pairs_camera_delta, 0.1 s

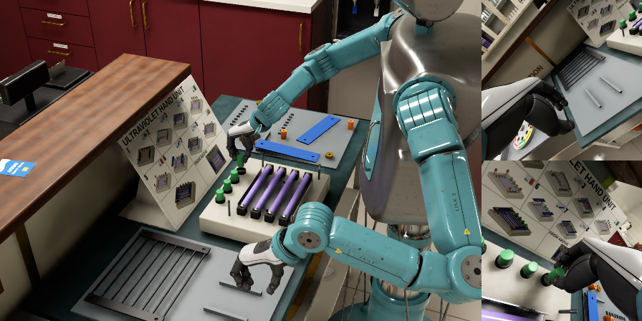R 0 -9 1726, 2 83 56, -79 -33 52, 13, tips 15 33 124, 24 62 125, 6 61 125. L 37 251 1177, 2 83 56, 94 18 -29, 30, tips 15 -24 124, 23 -69 125, 7 -70 125. Base. Camera 1070, -2 -83 -56

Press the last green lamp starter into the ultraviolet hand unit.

R: position x=+1 y=+2 z=+2 rotation rx=-0.1 ry=+0.0 rz=+0.1 grip=-13 thumb thumb_x=+1 thumb_y=+17 thumb_z=-6 index index_x=-2 index_y=-9 index_z=-3 middle middle_x=+0 middle_y=-8 middle_z=-3 | L: position x=+0 y=+0 z=+0 grip=-1 thumb thumb_x=+0 thumb_y=-1 thumb_z=+0 index index_x=+0 index_y=+0 index_z=+0 middle middle_x=+0 middle_y=+0 middle_z=+0
